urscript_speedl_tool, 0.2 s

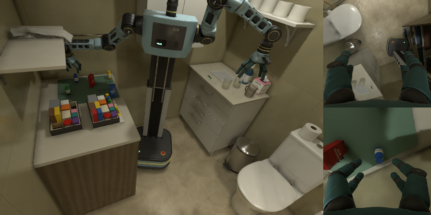R -612 728 1241, 3 98 22, -99 0 14, 65, tips 18 -41 131, 19 41 131, -19 40 131, -19 -41 131. L 547 401 838, 0 100 0, -100 0 0, 112, tips 19 66 131, 19 -66 131, -19 -66 131, -19 66 131. Base. Camera 863, 8 64 77, 99 -13 0

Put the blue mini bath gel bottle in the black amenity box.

speedl(in_tool([-0.057, 0.014, 0.045, 0.02, -0.03, 0.11]), a=5) # right
rq_move(106) # right
set_thumb([0.000, 0.000, 0.000]) # right
set_index([0.000, 0.000, 0.000]) # right
set_middle([0.000, 0.000, 0.000]) # right
set_ring([0.000, 0.000, 0.000]) # right
speedl(in_tool([-0.002, 0.000, -0.001, 0.00, 0.00, 0.00]), a=5) # left
rq_move(0) # left
set_thumb([0.000, 0.000, 0.000]) # left
set_index([0.000, 0.000, 0.000]) # left
set_middle([0.000, 0.000, 0.000]) # left
set_ring([0.000, 0.000, 0.000]) # left
set_base([0.000, 0.000, 0.00])
